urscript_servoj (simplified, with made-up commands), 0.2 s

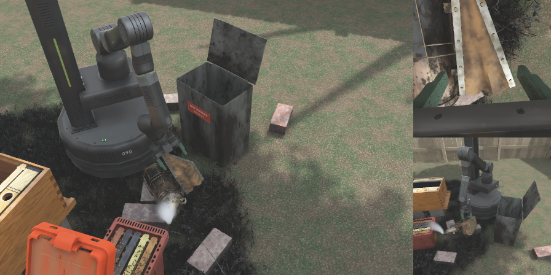R joints 81 68 85 57 21 -52, 170 -493 285, 33 -20 -92, 94 19 30, 100. Torso joints 71. Camera -117 -1586 1471, 27 67 -69, 92 -40 -2
servoj([1.4098, 1.1814, 1.4912, 0.9867, 0.3621, -0.9113])
rq_move(22)
set_torso([0.071])

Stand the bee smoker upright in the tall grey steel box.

sync()
